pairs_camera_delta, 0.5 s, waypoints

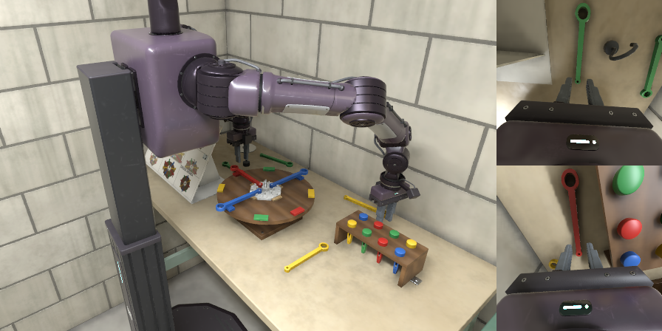R 423 165 1134, 1 88 48, -91 21 -37, 28. L -24 -30 1453, 1 88 47, 80 -29 53, 28. Base. Camera 743, -1 -88 -47

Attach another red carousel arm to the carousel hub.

R: position x=+2 y=+0 z=-1 rotation rx=+0.1 ry=+0.0 rz=+0.1 | L: position x=-3 y=+20 z=+16 rotation rx=+0.2 ry=+0.0 rz=-0.1 | base forward=+0 left=+0 turn_left=+0.0
